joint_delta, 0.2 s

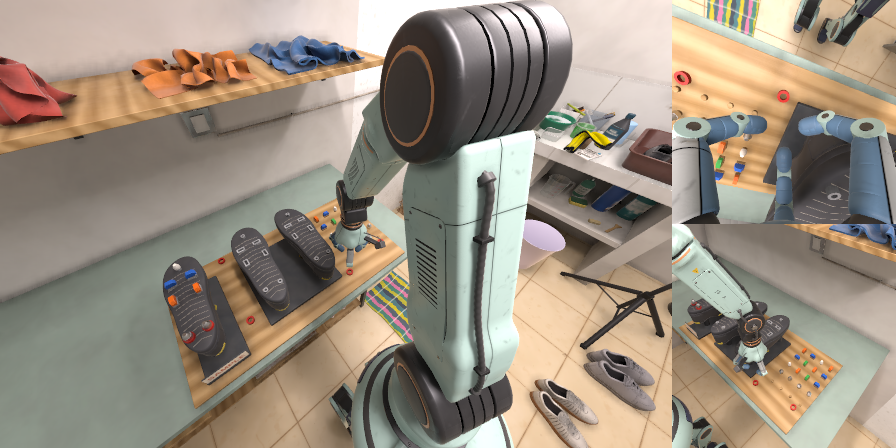R joints 18 13 130 5 30 -103, 330 -112 119, 0 0 -100, 17 99 0, 38, tips 0 -29 133, 22 13 133, -22 13 133. Torso joints 285. Base. Camera 35 163 714, 53 -40 -75, -60 -80 0

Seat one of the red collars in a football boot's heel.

R501544514510439489496t500500502i497498499m503498499 B500500500
